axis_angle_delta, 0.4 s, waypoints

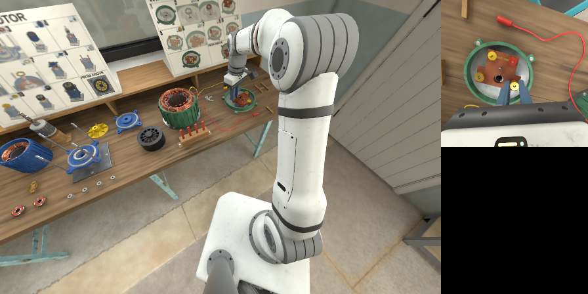R 570 278 849, -1 -1 -100, -92 40 0, 18. Camera -10 171 1316, 51 16 -84, 29 -96 0

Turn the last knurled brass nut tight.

position: 0.0 -0.1 0.1; rotation: -0.01 -0.03 -1.00 24.5; gripper: 3.3
